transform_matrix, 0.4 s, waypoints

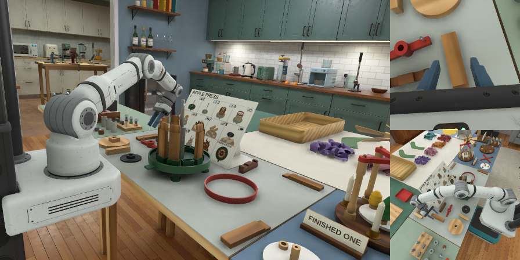R 553 374 71, -59 0 -81, 14 98 -11, 52. Base. Camera -151 -797 428, 63 73 -26, 77 -63 7
matrix: -0.795 0.139 -0.590 0.553 0.176 0.984 -0.004 0.374 0.580 -0.107 -0.807 0.071; gripper: 0.052
base: 0.000 0.000 0.000

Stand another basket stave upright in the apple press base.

matrix: -0.764 -0.016 -0.646 0.556 -0.010 1.000 -0.013 0.367 0.646 -0.004 -0.764 0.069
